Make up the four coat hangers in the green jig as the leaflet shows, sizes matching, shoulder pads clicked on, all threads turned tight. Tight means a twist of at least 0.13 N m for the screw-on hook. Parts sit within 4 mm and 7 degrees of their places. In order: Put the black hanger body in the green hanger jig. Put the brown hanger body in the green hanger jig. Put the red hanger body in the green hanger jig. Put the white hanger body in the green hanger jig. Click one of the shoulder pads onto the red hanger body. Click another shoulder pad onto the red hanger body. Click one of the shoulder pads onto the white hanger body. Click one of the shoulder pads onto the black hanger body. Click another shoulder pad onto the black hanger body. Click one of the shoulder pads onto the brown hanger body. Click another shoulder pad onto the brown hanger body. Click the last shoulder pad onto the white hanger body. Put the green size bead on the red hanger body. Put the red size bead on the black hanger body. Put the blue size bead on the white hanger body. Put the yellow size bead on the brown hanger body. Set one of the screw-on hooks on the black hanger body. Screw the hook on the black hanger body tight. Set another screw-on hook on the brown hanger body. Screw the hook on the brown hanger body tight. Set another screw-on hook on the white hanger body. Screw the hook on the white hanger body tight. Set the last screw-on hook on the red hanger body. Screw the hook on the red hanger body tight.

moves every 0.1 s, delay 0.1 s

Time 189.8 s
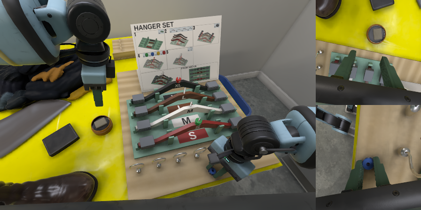C553 R544627278478597486446500584021e629554268 L457581319479598495478500598049e398527289 E498552

R500467500e503483499
R499455501e503477500
R499448501e503476499
R499446501499501500500e501477499
R498449505499503500500e499477501
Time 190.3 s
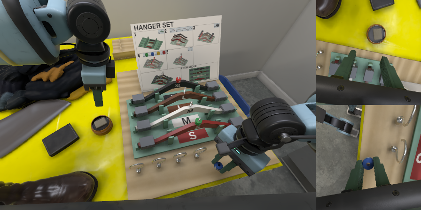C553 R544609278478597487446499584021e630546267 L457581319479598495478500598049e398527289 E498552

R497456512500505500500e498481503
R493468526500511500500e493485509
R490481539499518500500
R487490549500522500500
R486495554500525500500
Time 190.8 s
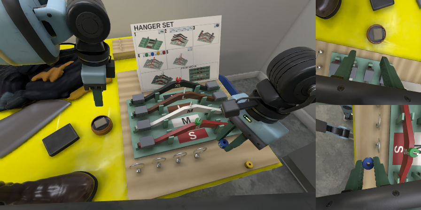C553 R541588289476597490461500592021e628536271 L457580319479598495478500598049e398527289 E498552

R486496555501526500500e480496521
R486497555501525500500e478494521
R487498552501524499500e478494520
R489500547501522499500e479497518
R492503533501515500500e485499512
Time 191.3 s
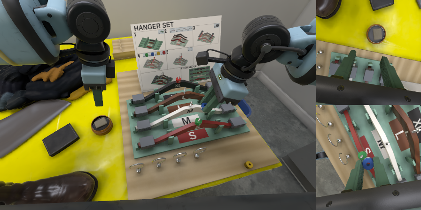C553 R534586317474597501505501600021e617534282 L457581319479598495478500598049e398527289 E498552

R496503519501509500500e491501507
R499503508e496501503
hold
hold
hold
